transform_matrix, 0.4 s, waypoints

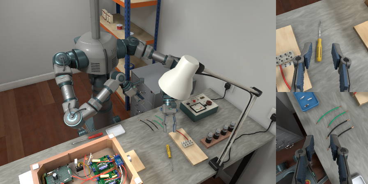R 360 123 154, 30 56 -77, 88 -48 -1, 32. L 629 124 145, 64 -38 -67, -50 -87 1, 38. Base. Camera 1165 -449 981, -66 44 -61, 54 84 3
right matrix: 0.373 0.879 0.297 0.360 0.675 -0.477 0.563 0.123 0.636 -0.010 -0.771 0.154; gripper: 0.032
left matrix: 0.583 -0.498 0.641 0.629 -0.324 -0.867 -0.379 0.124 0.745 0.013 -0.667 0.145; gripper: 0.038
base: 0.000 0.000 0.000

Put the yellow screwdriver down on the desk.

right matrix: 0.374 0.879 0.297 0.360 0.675 -0.477 0.562 0.123 0.636 -0.010 -0.772 0.154
left matrix: 0.584 -0.500 0.640 0.628 -0.325 -0.866 -0.380 0.124 0.744 0.014 -0.668 0.151
